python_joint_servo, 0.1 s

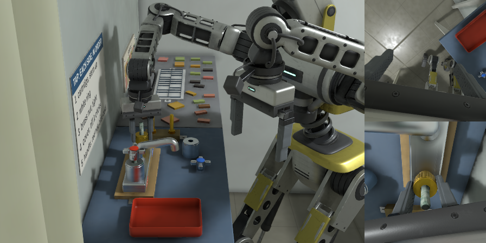R joints 114 53 -121 108 -80 74 159, 425 -248 75, 1 0 -100, 95 -32 1, 38. L joints 127 44 -104 74 113 -109 30, 477 293 317, 0 0 -100, 0 -100 0, 110. Torso joints 337. Base. Camera 1023 858 728, -50 -75 -43, -83 56 0
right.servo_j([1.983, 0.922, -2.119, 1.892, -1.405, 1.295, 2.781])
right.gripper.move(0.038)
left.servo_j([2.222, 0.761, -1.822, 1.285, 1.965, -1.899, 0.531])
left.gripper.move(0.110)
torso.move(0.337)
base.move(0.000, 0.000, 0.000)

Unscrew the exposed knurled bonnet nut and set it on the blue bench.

right.servo_j([1.953, 0.926, -2.080, 1.885, -1.415, 1.320, 2.311])
right.gripper.move(0.028)
left.servo_j([2.221, 0.760, -1.822, 1.284, 1.965, -1.899, 0.530])
